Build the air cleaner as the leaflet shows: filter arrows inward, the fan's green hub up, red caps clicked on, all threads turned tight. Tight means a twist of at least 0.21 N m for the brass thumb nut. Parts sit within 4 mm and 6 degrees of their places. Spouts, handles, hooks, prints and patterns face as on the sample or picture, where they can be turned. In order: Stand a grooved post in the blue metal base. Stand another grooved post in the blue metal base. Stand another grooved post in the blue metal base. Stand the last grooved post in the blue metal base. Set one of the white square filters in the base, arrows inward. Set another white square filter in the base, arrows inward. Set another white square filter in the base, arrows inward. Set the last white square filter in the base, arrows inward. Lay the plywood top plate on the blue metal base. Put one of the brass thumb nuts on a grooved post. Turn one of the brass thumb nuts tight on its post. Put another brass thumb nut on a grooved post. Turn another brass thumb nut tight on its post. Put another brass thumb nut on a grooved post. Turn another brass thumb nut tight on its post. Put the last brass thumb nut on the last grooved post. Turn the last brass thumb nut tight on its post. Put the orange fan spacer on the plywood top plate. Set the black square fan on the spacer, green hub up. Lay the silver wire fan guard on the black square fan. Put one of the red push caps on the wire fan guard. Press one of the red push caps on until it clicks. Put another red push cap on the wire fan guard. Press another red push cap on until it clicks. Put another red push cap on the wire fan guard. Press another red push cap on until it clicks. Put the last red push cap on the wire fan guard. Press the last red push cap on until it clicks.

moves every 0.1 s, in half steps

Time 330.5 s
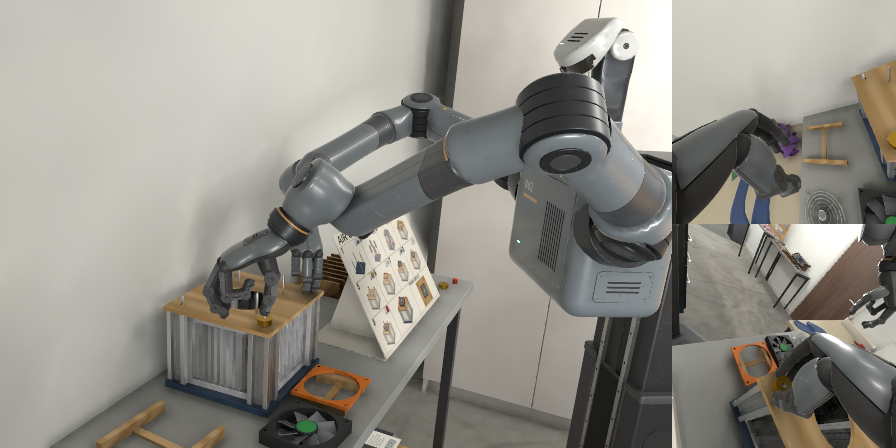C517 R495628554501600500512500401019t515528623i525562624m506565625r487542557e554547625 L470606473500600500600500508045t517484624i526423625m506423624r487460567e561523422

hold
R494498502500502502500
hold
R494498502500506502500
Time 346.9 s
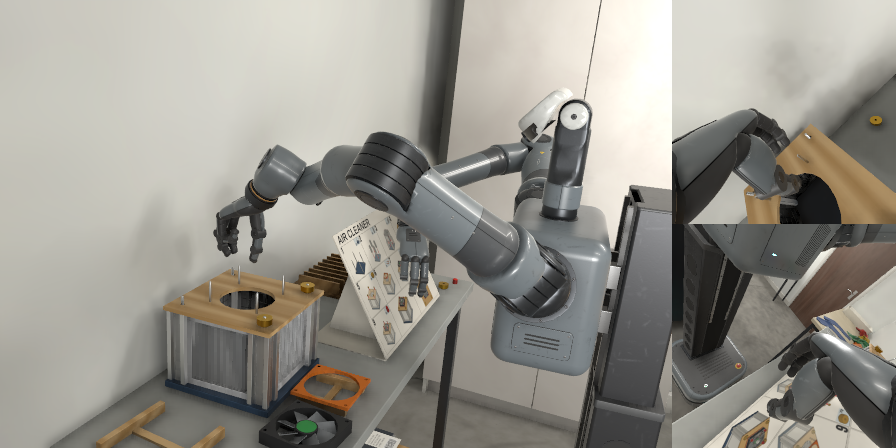C517 R557643594501600500498500400044t517516623i526577624m506577624r487540566e634570645 L460613558500600500580500440045t517484624i526423625m506423624r487460567e519547462

L522496589500534500500e485504558
L526500592500536500500e484512559
L527502589500536500500e482520560
L522500585502534499500e484524559
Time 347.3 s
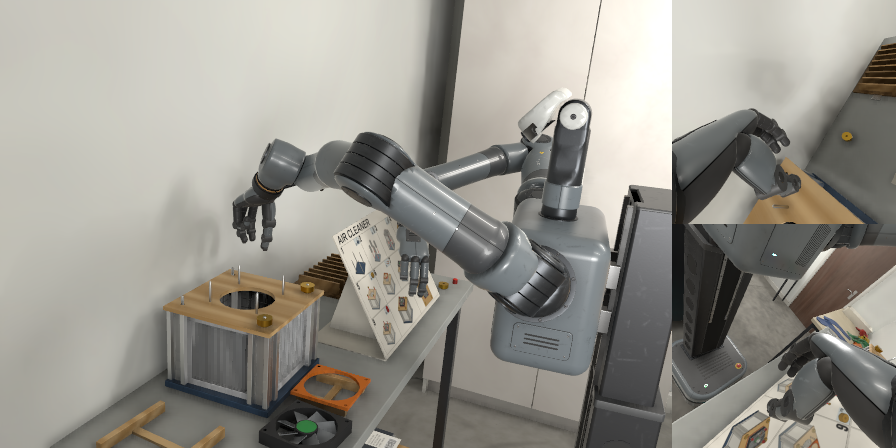C517 R557643594501600500497500400044t517516623i526577624m506577624r487540566e634570645 L465613578501600499561499421045t517484624i526423625m506423624r487460567e516550475

L520502579502534499500
L520508575500536500500
L519532568500534500500
L518560560503530501500
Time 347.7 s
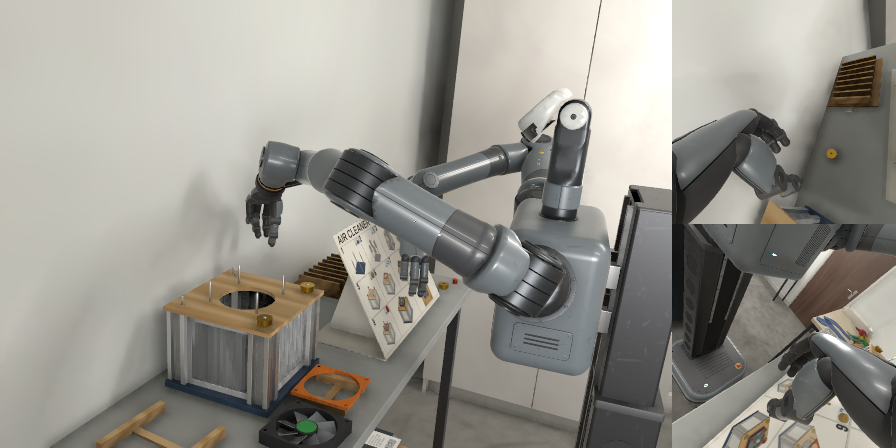C517 R557643594501600500497500400044t517516623i526577624m506577624r487540566e634570645 L469618594501600499539499408045t517484624i526423625m506423624r487460567e512558488

L512580549503524501500e487550544
L510590540500520500500e491552542
L511594537500520500500e491560542
L511594537501520502500e495562540
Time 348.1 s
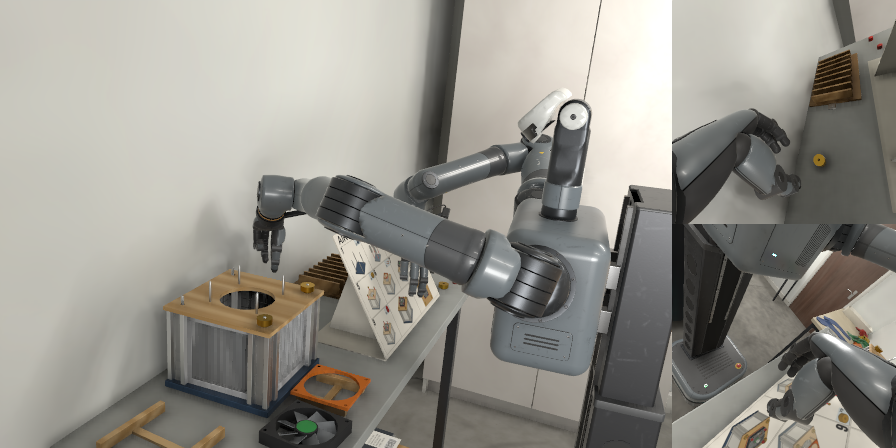C517 R557643594501600500497500400044t517516623i526577624m506577624r487540566e634570645 L472638603501600499523499403045t517484624i526423625m506423624r487460567e510570497

L509594538501518502500
L508594536500518500500
L509588533502516499500
L509578529503514501500
